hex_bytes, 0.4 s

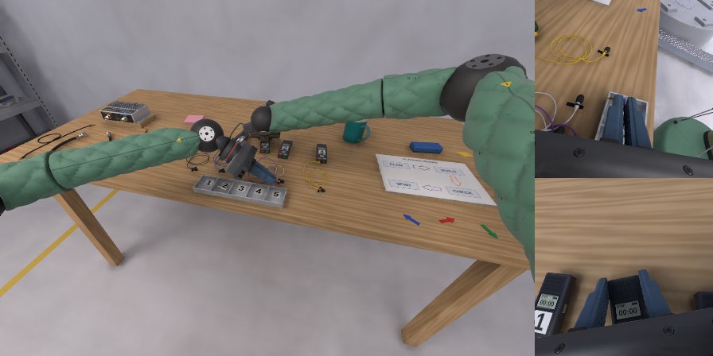R -8 459 820, 0 69 73, 100 0 0, 37. L 10 413 498, 81 56 -17, -18 -3 -98, 4. Camera 478, 0 64 77, 100 0 0

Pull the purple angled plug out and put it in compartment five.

7FA8018088008008007B77F38CE8847AA7EF82FFFF
